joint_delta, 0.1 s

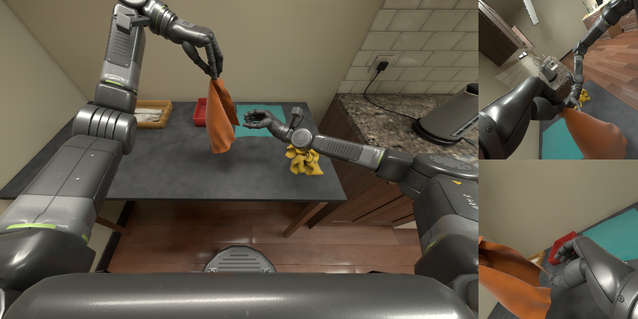R joints 66 43 -88 93 121 8 35, 565 -29 189, 11 98 -18, 99 -11 0, 33, tips 15 23 124, 21 71 125, 4 71 125, -13 72 121, -27 73 109. L joints 80 13 -24 54 96 -105 -55, 533 73 378, -7 -37 -93, 16 91 -37, 0, tips 12 -45 124, 22 -49 125, 2 -52 126, -13 -47 121, -28 -48 109. Torso joints 369. Base. Head 0 53. Camera 70 -1 593, 60 0 -80, 0 -100 0

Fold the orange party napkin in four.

R516486475496518518492501t500500500i500500500m500500500r500501500l500500500 L500500500499500500499500t508467482i497520490m502512493r500500500l500500500 B500500500
